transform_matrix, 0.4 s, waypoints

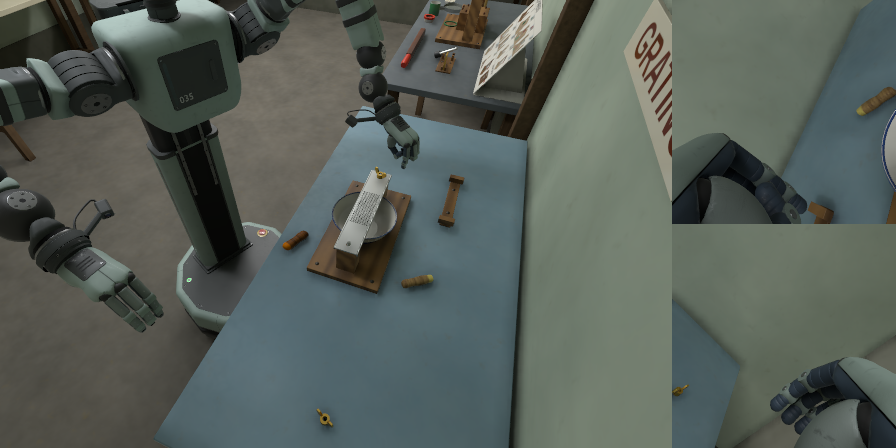R 560 -349 266, 39 11 -91, 88 23 41, 35, tips 12 15 104, 18 63 105, 3 63 105, -11 64 102. L 534 294 160, 25 0 -97, -97 7 -25, 0, tips 18 -37 67, 14 -40 104, 6 -36 62, -8 -34 55. Base. Camera 933 -333 751, -47 46 -75, 69 72 1
right matrix: -0.256 0.883 0.393 0.560 0.967 0.233 0.107 -0.349 0.003 0.407 -0.913 0.266; gripper: 0.035; thumb: 0.012 0.015 0.104; index: 0.018 0.063 0.105; middle: 0.003 0.063 0.105; ring: -0.011 0.064 0.102
left matrix: -0.062 -0.965 0.255 0.534 -0.998 0.065 0.003 0.294 -0.020 -0.254 -0.967 0.160; gripper: 0.000; thumb: 0.018 -0.037 0.067; index: 0.014 -0.040 0.104; middle: 0.006 -0.036 0.062; ring: -0.008 -0.034 0.055
base: 0.000 0.000 0.000

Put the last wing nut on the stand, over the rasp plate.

right matrix: -0.257 0.883 0.392 0.561 0.967 0.233 0.108 -0.349 0.004 0.407 -0.914 0.266; ring: -0.011 0.063 0.102
left matrix: -0.062 -0.965 0.254 0.534 -0.998 0.065 0.003 0.293 -0.020 -0.253 -0.967 0.160; thumb: 0.018 -0.037 0.068; index: 0.014 -0.041 0.105; middle: 0.005 -0.036 0.063
base: 0.093 -0.059 0.107
